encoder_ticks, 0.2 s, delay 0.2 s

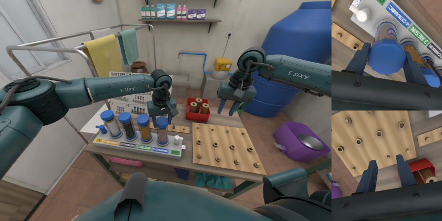R joints 103 74 -95 115 -83 95 -110, 390 -340 245, 0 1 -100, 49 87 1, 34. L joints 92 0 -95 78 -87 85 -98, 442 -77 181, 0 0 -100, -7 100 0, 57. Torso joints 466. Base. Head -13 42. Camera 110 -18 561, 73 -17 -67, -22 -98 0
3221,2892,967,3352,1104,3130,796,34,3098,2053,966,2941,1063,3018,931,57,466,0,0,2048,1902,2526

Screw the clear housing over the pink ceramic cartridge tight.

3221,2891,967,3352,1104,3130,797,34,3089,2053,975,2936,1054,3026,386,47,466,0,0,2048,1902,2526
